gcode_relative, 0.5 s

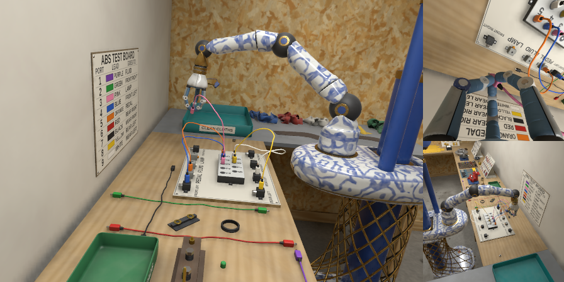R 642 -165 221, 11 8 -99, 6 99 9, 6, tips 0 -6 143, 12 5 145, -13 4 146. Base. Camera 524 1164 516, 2 -95 -31, -100 -5 8

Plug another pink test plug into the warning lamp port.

G91 G1 X-23.6 Y42.6 Z-73.0 A26.0 B6.4 C-9.8 S13.1
M100 (thumb) 0.0 -0.8 1.0
M100 (index) -1.0 0.1 -1.0
M100 (middle) 1.1 0.1 -1.0
